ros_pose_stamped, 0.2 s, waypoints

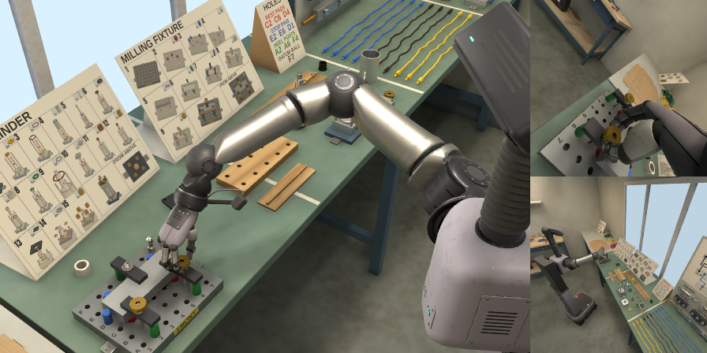R 560 -135 938, 0 0 -100, 53 85 0, 22, tips 13 21 104, 20 55 105, 5 56 106, -8 36 47. Base. Camera 335 635 1819, 6 -76 -65, -100 -8 -1
pose: {position: {x: 0.5599, y: -0.1354, z: 0.9383}, orientation: {x: 0.276, y: 0.961, z: -0.001, w: 0.002}}
gripper: {position: 0.0219}
thumb: {thumb_x: 0.0125, thumb_y: 0.0209, thumb_z: 0.1043}
index: {index_x: 0.0201, index_y: 0.0546, index_z: 0.1053}
middle: {middle_x: 0.0048, middle_y: 0.0563, middle_z: 0.1056}
ring: {ring_x: -0.0084, ring_y: 0.0358, ring_z: 0.0472}
base: {forward: 0.0000, left: 0.0000, turn_left: 0.000}

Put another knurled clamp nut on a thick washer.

pose: {position: {x: 0.5605, y: -0.1374, z: 0.9375}, orientation: {x: 0.370, y: 0.929, z: -0.001, w: 0.001}}
gripper: {position: 0.0067}
thumb: {thumb_x: 0.0126, thumb_y: 0.0279, thumb_z: 0.1028}
index: {index_x: 0.0193, index_y: 0.0511, index_z: 0.1046}
middle: {middle_x: 0.0047, middle_y: 0.0510, middle_z: 0.1036}
ring: {ring_x: -0.0083, ring_y: 0.0355, ring_z: 0.0480}
base: {forward: 0.0000, left: -0.0002, turn_left: 0.000}
